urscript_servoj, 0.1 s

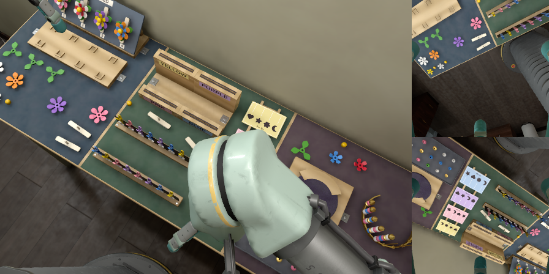R joints 107 37 -77 110 -119 135 118, 424 -159 378, 0 0 -100, 0 100 0, 142, tips 0 -82 147, 71 41 147, -71 41 147. L joints 132 29 -120 62 -100 127 -108, 553 274 476, 0 0 -100, 0 -100 0, 142, tips 0 82 147, 71 -41 147, -71 -41 147. Torso joints 409. Base. Camera 347 -158 897, 33 14 -93, 46 -89 3
servoj([1.8699, 0.6397, -1.3485, 1.9176, -2.0747, 2.3533, 2.0523]) # right
rq_move(0) # right
set_thumb([0.000, -0.082, 0.147]) # right
set_index([0.071, 0.041, 0.147]) # right
set_middle([-0.071, 0.041, 0.147]) # right
servoj([2.3105, 0.5084, -2.0991, 1.0812, -1.7435, 2.2082, -1.8906]) # left
rq_move(0) # left
set_thumb([0.000, 0.082, 0.147]) # left
set_index([0.071, -0.041, 0.147]) # left
set_middle([-0.071, -0.041, 0.147]) # left
set_torso([0.409])
set_base([0.000, 0.000, 0.0000])

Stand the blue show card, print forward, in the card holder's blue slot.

servoj([1.8692, 0.6369, -1.3555, 1.9035, -2.0772, 2.3508, 2.0410]) # right
servoj([2.3019, 0.4976, -2.1039, 1.0579, -1.7433, 2.2109, -1.9056]) # left
set_base([0.008, 0.000, -0.0031])
